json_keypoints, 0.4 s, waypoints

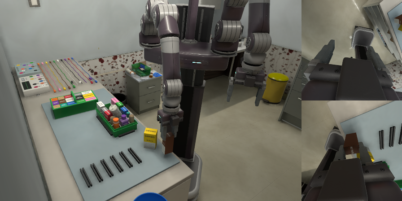R 470 14 130, 0 0 -100, 66 -75 0, 40. L 377 279 299, -1 0 -100, 0 -100 0, 94. Base. Camera 1185 134 718, -83 -24 -50, -28 96 2
{"right": {"points": [469.6, 14.2, 250.4, 450.0, 36.4, 130.3, 489.7, -8.9, 130.6]}, "left": {"points": [377.7, 278.8, 419.1, 377.0, 221.7, 299.1, 377.1, 335.7, 299.0]}, "base": [0.0, 0.0, 0.000]}

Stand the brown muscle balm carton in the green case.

{"right": {"points": [451.9, -26.1, 331.0, 432.3, -4.1, 210.9, 471.0, -49.0, 211.0]}, "left": {"points": [377.2, 279.0, 419.0, 377.1, 222.1, 299.0, 377.1, 336.1, 299.1]}, "base": [0.1, 0.1, 0.000]}
